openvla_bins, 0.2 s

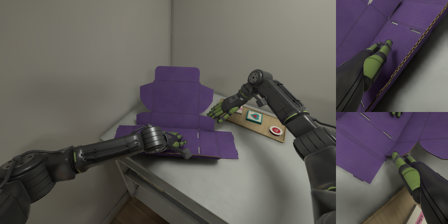R 293 40 737, 26 72 65, -96 11 25, 31, tips 56 104 75, 26 143 97, 4 156 99, -18 145 97, -40 123 85. L 6 176 645, -4 77 63, -43 55 -71, 30, tips 55 -104 74, 27 -143 97, 4 -153 102, -17 -145 98, -40 -123 85. Base. Head -15 44. Camera 571, 0 -72 -69

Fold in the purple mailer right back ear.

125 132 112 129 123 128 83 128 128 128 128 128 128 128 128 128 128 128 128 128 128 128 128 128 128 128 128 128 38 128 128 128 128 128 128 128 128 128 128 128 128 128 128 128 128 128 128 128 128
